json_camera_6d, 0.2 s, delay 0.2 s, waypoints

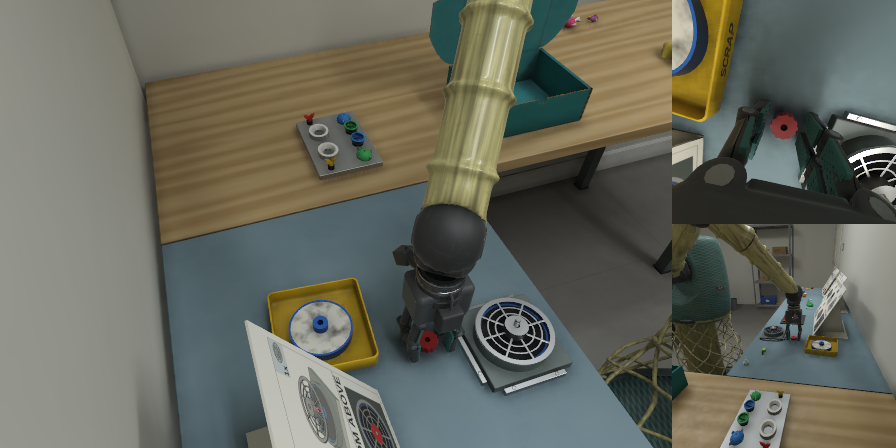R 139 171 760, 3 68 73, 96 -22 17, 45. Camera 696, -3 -69 -73
{"arm": {"position": [0.139, 0.171, 0.760], "rotation": [-0.279, -0.697, 0.660, 0.960, -0.223, 0.170], "gripper": 0.045}}

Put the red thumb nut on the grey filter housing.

{"arm": {"position": [0.139, 0.173, 0.762], "rotation": [-0.285, -0.695, 0.660, 0.958, -0.224, 0.179], "gripper": 0.045}}
